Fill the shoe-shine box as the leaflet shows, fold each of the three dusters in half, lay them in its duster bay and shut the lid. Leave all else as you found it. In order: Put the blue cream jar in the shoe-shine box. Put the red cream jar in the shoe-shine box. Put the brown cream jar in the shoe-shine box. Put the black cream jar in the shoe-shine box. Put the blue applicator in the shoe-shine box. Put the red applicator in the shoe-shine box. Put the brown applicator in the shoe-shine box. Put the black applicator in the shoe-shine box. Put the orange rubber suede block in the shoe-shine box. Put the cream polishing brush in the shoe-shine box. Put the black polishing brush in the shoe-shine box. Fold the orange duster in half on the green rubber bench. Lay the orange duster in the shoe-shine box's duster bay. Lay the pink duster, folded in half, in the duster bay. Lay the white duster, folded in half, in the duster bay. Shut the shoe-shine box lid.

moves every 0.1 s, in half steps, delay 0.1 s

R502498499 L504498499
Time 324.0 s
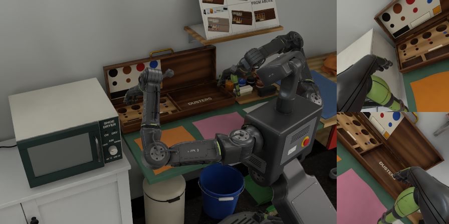C535 R564723612500600500437500578096t515488623i521606624m504606625r487607622l472604602e638680644 L465717568500600501563500422096t515512623i521394624m504394625r487393622l472396602e481715489

L506502487500504500500
L509506469498512501500
L514512448497520499500
L519518431497526499500
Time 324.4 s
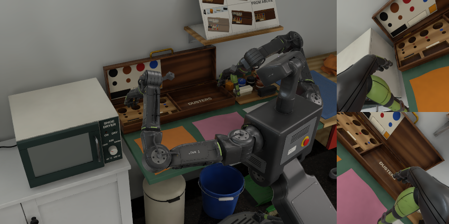C535 R564723612500600500437500578096t515488623i521606624m504606625r487607622l472604602e637680644 L466719562500600499556499417096t515512623i521394624m504394625r487393622l472396602e483716482

L521522419497528499500
R504498500 L522524417497530499500
L520524418497530499500
L521522419496530500500
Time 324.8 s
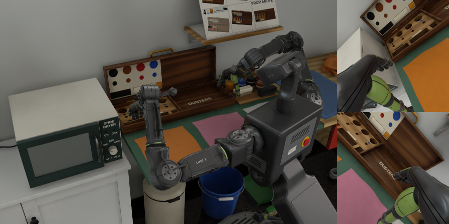C535 R564722612500600500437500578096t515488623i521606624m504606625r487607622l472604602e638680644 L470725544500600497537497407096t515512623i521394624m504394625r487393622l472396602e492717463

L521522419495530498500
L521524419497530497500
L518524418497530499500e561498441
L518524418496530500500e556504451
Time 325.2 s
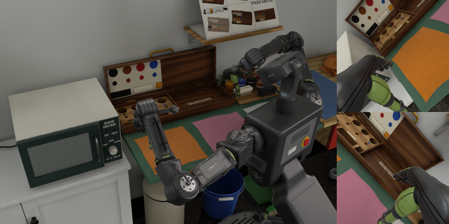C535 R565722612500600500437500578096t515488623i521606624m504606625r487607622l472604602e638680644 L473729529500600495518495402096t515512623i521394624m504394625r487393622l472396602e502716451

L519524420496532500500e556506455
L521524419495532498500e550504464
L517520432497526499500e544508470
L512516448497518499500
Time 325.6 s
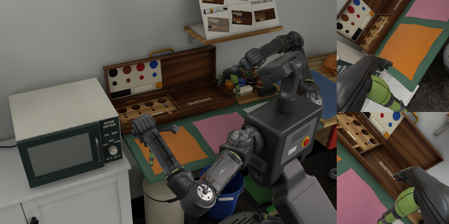C535 R565722612500600500437500578096t515488623i521606624m504606625r487607622l472604602e638680644 L477735510499600493493493401096t515512623i521394624m504394625r487393622l472396602e517718440

L506508472497512499500
L503500490
hold
hold
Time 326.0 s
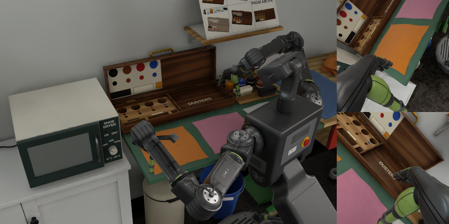C535 R565722612500600500437500578096t515488623i521606624m504606625r487607622l472604602e638680644 L478737505499600492488492401096t515512623i521394624m504394625r487393622l472396602e519718438

hold
hold
hold
L501498504
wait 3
B501503500
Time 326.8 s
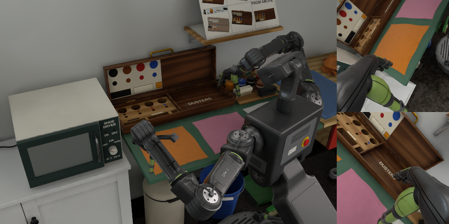C535 R565722612500600500437500578096t515488623i521606624m504606625r487607622l472604602e638680644 L478737506499600492488492401096t515512623i521394624m504394625r487393622l472396602e518718439

B503511500
B505521500
B508532500
L493502498 B510541500
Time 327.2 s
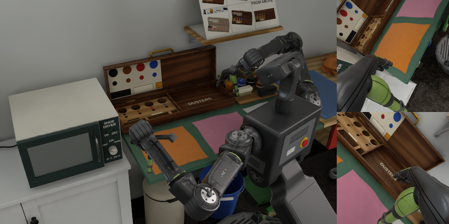C535 R560722610500600500437500578096t515488623i521606624m504606625r487607622l472604602e630680640 L473736504499600491488491401096t515512623i521394624m504394625r487393622l472396602e511718435

B512548500
B514553500
B515557500
B515559500
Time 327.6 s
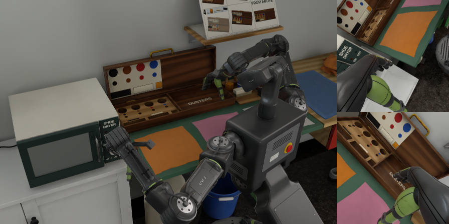C535 R539722601500600501437500578096t515488623i521606624m504606625r487607622l472604602e609680631 L453736494499600492488492401096t515512623i521394624m504394625r487393622l472396602e490718426

B514558500
B513555500
B512551500
B511544499
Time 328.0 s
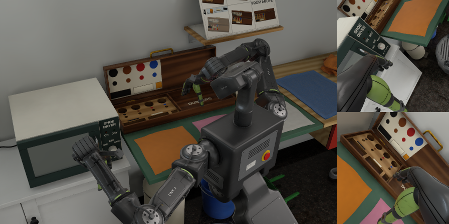C535 R518722591500600501437500578096t515488623i521606624m504606625r487607622l472604602e592680623 L432737485499600492488492401096t515512623i521394624m504394625r487393622l472396602e472718418

B510536499
B507526500
B504516500
hold
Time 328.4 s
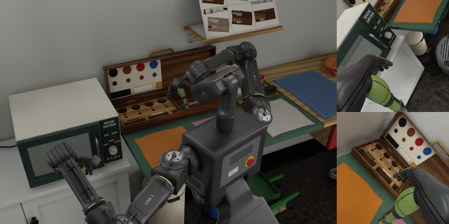C535 R502722584501600501437500578096t515488623i521606624m504606625r487607622l472604602e576680616 L416737478499600492488492401096t515512623i521394624m504394625r487393622l472396602e456718410

hold
hold
hold
hold
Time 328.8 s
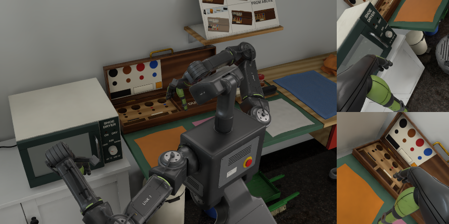C535 R503722584500600500437500578096t515488623i521606624m504606625r487607622l472604602e576680616 L416736478499600492488491401096t515512623i521394624m504394625r487393622l472396602e456718410

hold
hold
hold
hold
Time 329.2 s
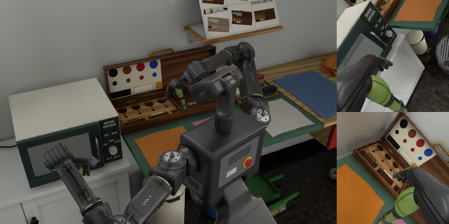C535 R502722584500600501437500578096t515488623i521606624m504606625r487607622l472604602e575680615 L415736478499600492488492401096t515512623i521394624m504394625r487393622l472396602e456718410

hold
Ri501500500r500489501l500498501
Ri502500500m501500500r500458494l502476507
Ri502500500m502500500r502437467l506446496
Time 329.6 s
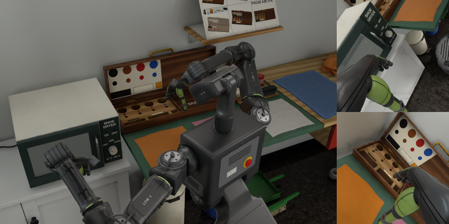C535 R502722584500600500437500578096t515488623i521606624m504606625r487604622l472604603e575680615 L416736478499600492488492401096t515512623i521394624m504394625r487393622l472396602e456718410

Rm502500500r503450448l507439468
Rl505462455 L501498502
Rl501489465
Rl500500486
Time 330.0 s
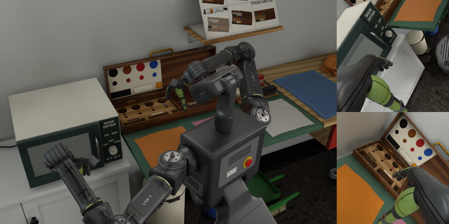C535 R502722584500600500437500578096t515488623i523606624m506606625r490540575l479538577e575680615 L416736478499600492488492401096t515512623i521394624m504394625r487393622l472396602e456718410

Rt500501500i501499500m500499500r500501495l500501494
R510500509t500512501i500485501m500488500
R524502523500502500500i500485501
R542506542503504501500t500514501i500487500m500488500r500500499
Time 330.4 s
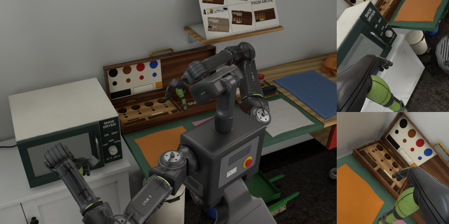C535 R503722584500600501437500578096t515491624i524601625m506603625r490540567l478539561e576680616 L415736478499600492488492401096t515512623i521394624m504394625r487393622l472396602e456718410

R555508556503504501500t500511500i500496500m500489500
R565508563503504501500t500506500i500495500m500495500
R565506565503506503500t500504500i500497500m500495500
R565508563503506503500t500505500m500499500l500500499
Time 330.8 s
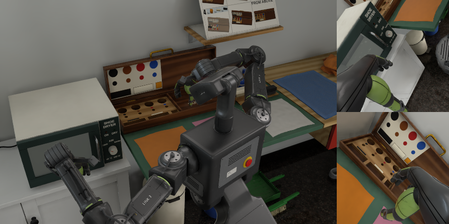C535 R514724595499600502440498580067t515507624i523588625m506588625r490541566l478539560e591687619 L416736478499600492488492401096t515512623i521394624m504394625r487393622l472396602e456718410

R564508561503506501500t500512499i500495500m500495499r500500497l501500498
R564508561503504501500t500504500i500497500m500498500r500500499l500500499e588542484
R563508564503504501500t500496500i500501500m500499500r500500501l500500501
R565508565503506501500l500500501
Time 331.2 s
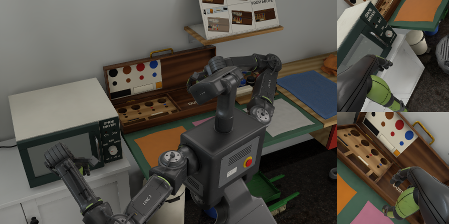C535 R529726609497600505443495582055t515514624i523583625m506585625r490540565l479539559e615699616 L415736478499600492488492401096t515512623i521394624m504394625r487393622l472396602e456718410

R565508565503506501500r500500501
R563508566504506500500
R563510564503506501500
R565508563503506501500
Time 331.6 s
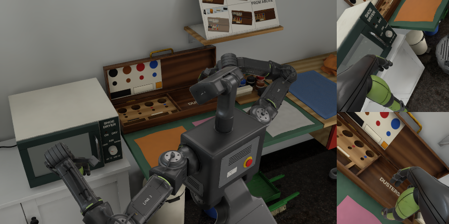C535 R543728623497600507447493584063t515508624i523586625m506585625r490540566l479539560e630710609 L416736478499600492488492401096t515512623i521394624m504394625r487393622l472396602e456718410

R565508563503506501500
R563508564504506500500
R563510564504504500500
R563510564503504503500
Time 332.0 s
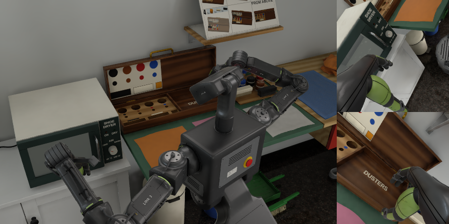C535 R555729634496600508450491586063t515508624i523586625m506585625r490540566l479539560e638716603 L416736478499600492488492401096t515512623i521394624m504394625r487393622l472396602e456718410

R562510562503506503500
R562508562503506501500
R563508564503506501500
R563510564504506500500e515518477
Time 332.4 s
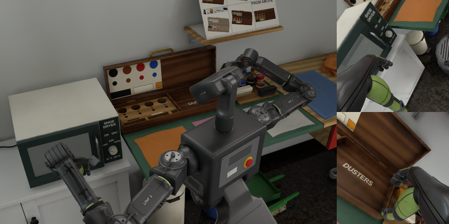C535 R568731648495599511453488587063t515508624i523586625m506585625r490540566l479539560e645721595 L416736478499600492488492401096t515512623i521394624m504394625r487393622l472396602e456718410

R563510564504506500500e510518481
R562508562503506501500
R562508562503506501500
R562510562503506501500
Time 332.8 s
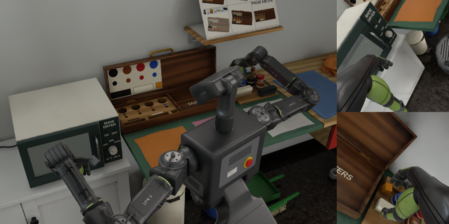C535 R584733663494599513457486589063t515508624i523586625m506585625r490540566l479539560e648724590 L416736478499600492488492401096t515512623i521394624m504394625r487393622l472396602e456718410

R562508562505506502500
R553508555
R539506541502504499500
R522502524502502499500
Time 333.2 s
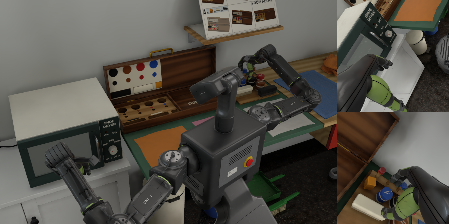C535 R596735675493599515461483590063t515508624i523586625m506585625r490540566l479539560e648724590 L416736478499600492488492401096t515512623i521394624m504394625r487393622l472396602e456718410

hold
hold
R496500501
Rt500502500i500499500m500499500
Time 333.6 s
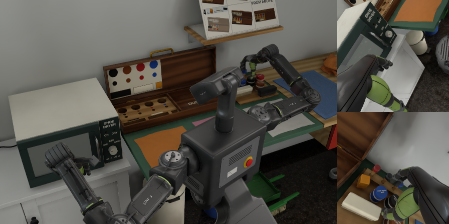C535 R598735676493598516461483590063t515508624i523586625m506585625r490540566l479539560e648724590 L416736478499600492488492401096t515512623i521394624m504394625r487393622l472396602e456718410

R497502503500504500500t500505500i500498500m500498500
R496504506498512501500t501513499i500494500m500494499r500500498l500501498
R493508509498520501500t500505500i500497500m500498500r500500499l501500500
R492512512497526499500t500497500i500499500r499500500
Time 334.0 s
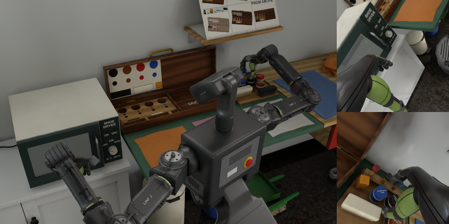C535 R598736677494599516467483593051t516516624i523582625m506581625r490540565l479539559e648723591 L416736478499600492488492401096t515512623i521394624m504394625r487393622l472396602e456718410

R492514514497530499500i500502500m500502501r500500501l500500501
R490514514497530499500i500501500
R490514514497530499500
R490514514497530499500
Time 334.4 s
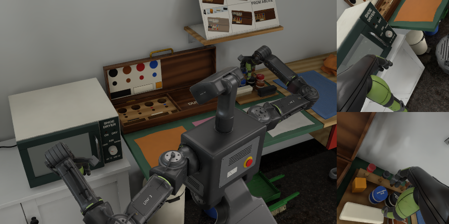C535 R597739680497599515487485598057t515511624i523583625m506583626r490540566l479539560e645722594 L416736478499600492488492401096t515512623i521394624m504394625r487393622l472396602e456718410

R492512514498532501500
R492514514498532501500
R492514514497530499500
R492514514497530499500
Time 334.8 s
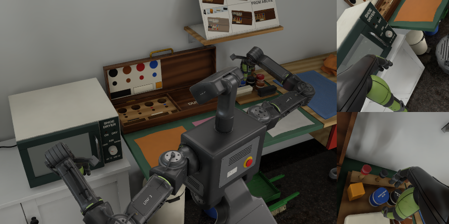C535 R595742682500599514508486599057t515511624i523583625m506583626r490540566l479539560e643720597 L416736478499600492488492401096t515512623i521394624m504394625r487393622l472396602e456718410

R492512514497526499500
R495508510497520499500
R496504506500512500500
hold
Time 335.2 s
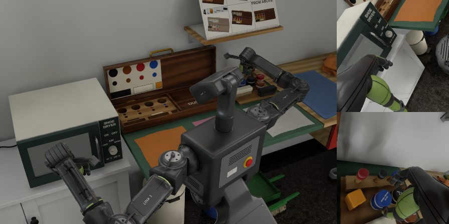C535 R594744685503599511526488596057t515511624i523583625m506583626r490540566l479539560e639719602 L416736478499600492488492401096t515512623i521394624m504394625r487393622l472396602e456718410

hold
hold
R500504500497500499500
R500510500494500500500
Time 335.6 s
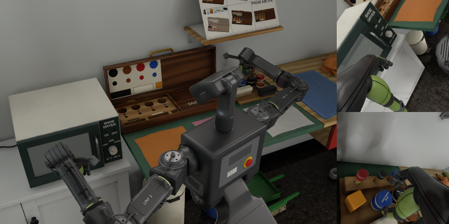C535 R594745685503599512528488595057t515511624i523583625m506583626r490540566l479539560e638719603 L416736478499600492488492401096t515512623i521394624m504394625r487393622l472396602e456718410

R501518502492500501500
R501522502491498504500
R499524503489498504500
R501522502491500504500
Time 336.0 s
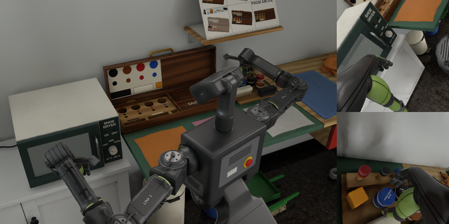C535 R594749685501600505528495596057t515511624i523583625m506583626r490540566l479539560e638719603 L416736478499600492488492401096t515512623i521394624m504394625r487393622l472396602e456718410

R500518500492500501500
R500512500494500500500
hold
R498500501
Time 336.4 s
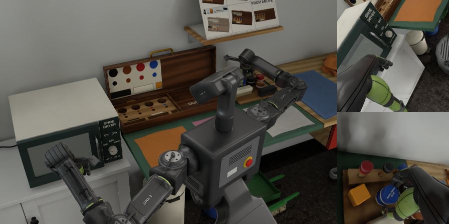C535 R595752684500600500528500596057t515511624i523583625m506583626r490540566l479539560e637719604 L416736478499600492488492401096t515512623i521394624m504394625r487393622l472396602e456718410

R498500501
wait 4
R498498501
hold
hold
Rt500506500i500495500m500495500
hold
Ri500495500m500495500
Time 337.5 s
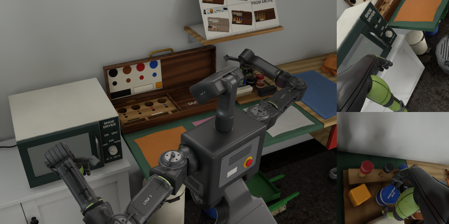C535 R594752684500600500528500596050t515515624i523579625m506579626r490540566l479539560e637719604 L416736478499600492488492401096t515512623i521394624m504394625r487393622l472396602e456718410

Rt500504500i500495500m500494500
Rt500504500i500495500m500494500
Ri500495500m500494500
Rt500504500i500495500m500494500
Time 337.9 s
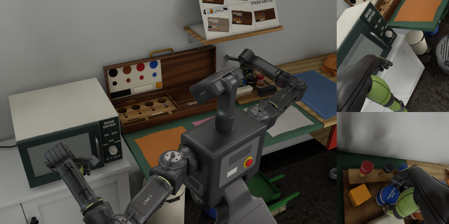C535 R594752685500600500528500596041t515518624i524574625m506573626r490540566l479539560e637719604 L416736478499600492488492401096t515512623i521394624m504394625r487393622l472396602e456718410

Ri500498500m500497499
Rt501514498i499495499m500495498r500500497l500500498
Rt502523495i499491498m500491496l501500497
Rt502523494i499490497m500490496r500500497
Rt502524494i499488497m500487496r500500497l501501497
Rr500500497
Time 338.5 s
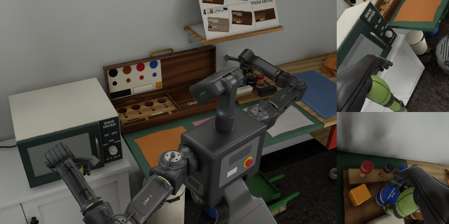C535 R594752684500600500528500596037t516521624i524573625m506572625r490540562l479540556e637719604 L416736478499600492488492401096t515512623i521394624m504394625r487393622l472396602e456718410

R499498503r500500497l500500498
Rr500500497l500500498
hold
R498494501r500501497l500501498
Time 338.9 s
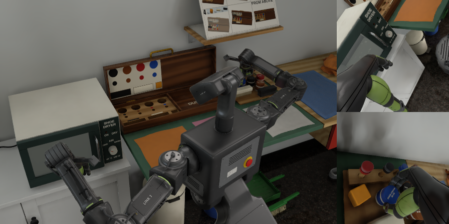C535 R594752685500600500528500596037t516520624i524572625m506571625r491540559l479540553e637719604 L416736478499600492488492401096t515512623i521394624m504394625r487393622l472396602e456718410

R499484498504500499500
R500468494510498498500
R498454488516494496500r499501499l500501499
R494448483519490495500
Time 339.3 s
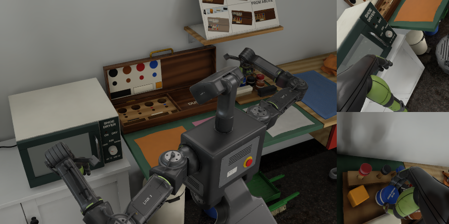C535 R594748684501600505527495596037t516520624i524572625m506571625r491541557l479541552e638719603 L416736478499600492488491401096t515512623i521394624m504394625r487393622l472396602e456718410

R483450477519486495500
R465460470516480496500m500488496r500501499
R444476466508476499500
R428490463502472499500
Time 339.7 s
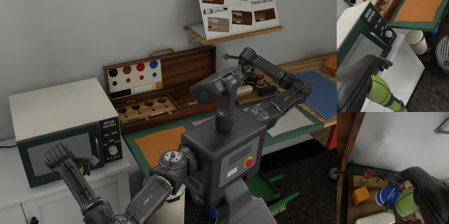C535 R589739679503598518515482597037t516520624i524572625m506571625r490542556l478542551e641719600 L416736478499600492488492401096t515512623i521394624m504394625r487393622l472396602e456718410

R421496461498470501500
R419496462498470501500
R419496460498472501500
R420496460498472501500
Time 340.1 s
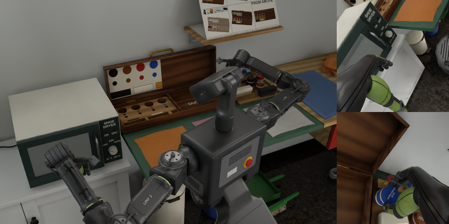C535 R571738669499598518491482598037t516520624i524572625m506571625r490543556l478542551e638718603 L416736478499600492488492401096t515512623i521394624m504394625r487393622l472396602e456718410

R419496460498470501500
R419498462498470501500
R417498467497470499500
R415498472497470499500
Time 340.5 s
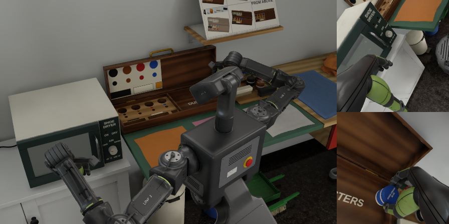C535 R553737661495599516470483594037t516520624i524572625m506571625r490543556l478542551e633717608 L416736478499600492488492401096t515512623i521394624m504394625r487393622l472396602e456718410

R413500480495470498500e458468529
R412502482494470496500e455458528
R413498484494470496500e449470530
R413502484494468496500e441480531
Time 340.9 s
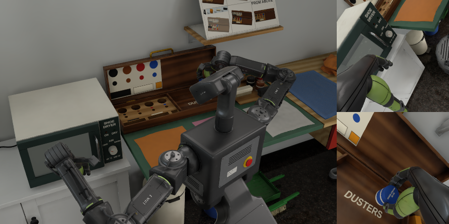C535 R534738656495599511449488585037t516520624i524572625m506571625r490543556l478542551e622710615 L416736478499600492488492401096t515512623i521394624m504394625r487393622l472396602e456718410

R413500484495468498500
R413500484495470498500
R412500482495470498500
R412500482494470496500
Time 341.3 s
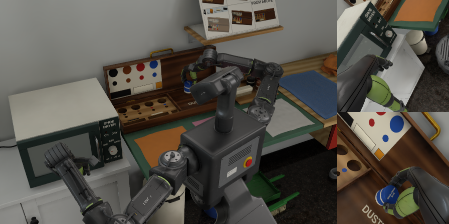C535 R518738653496600507432492573037t516520624i524572625m506571625r490543556l478542551e612707619 L416736478499600492488492401096t515512623i521394624m504394625r487393622l472396602e456718410

R413500484496470495500
R413500484497470497500
R414502483495470498500
R425506483495474498500
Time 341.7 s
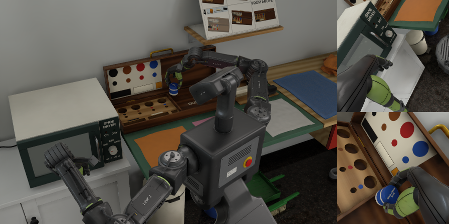C535 R496738649499600502416498554037t516520624i524572625m506571625r490543556l478542551e592705624 L415736478499600492488492401096t515512623i521394624m504394625r487393622l472396602e456718410

R442512488497480499500
R461518493498486501500
R477524496500494500500
R489524498
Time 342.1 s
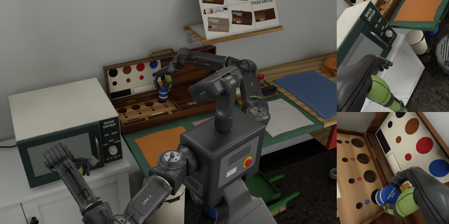C535 R486742647500600500410500544037t516520624i524572625m506571625r490543556l478542551e583707625 L415736478499600492488492401096t515512623i521394624m504394625r487393622l472396602e456718410

R494518500
R498510501
hold
hold
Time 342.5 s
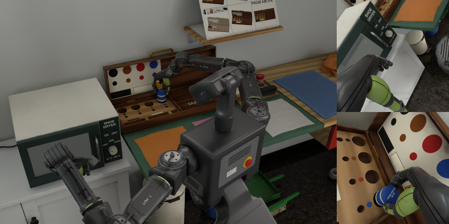C535 R485745647500600500410500544037t516520624i524572625m506571625r490543556l478542551e582708626 L415736478499600492488492401096t515512623i521394624m504394625r487393622l472396602e456718410

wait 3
R504496500
hold
R504498500
hold
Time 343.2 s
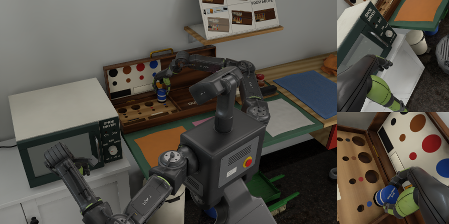C535 R485745646500600500410500545037t516520624i524572625m506571625r490543556l478542551e582708626 L415736478499600492488492401096t515512623i521394624m504394625r487393622l472396602e456718410

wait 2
R502502499
R502506499
R502508499
R502508499
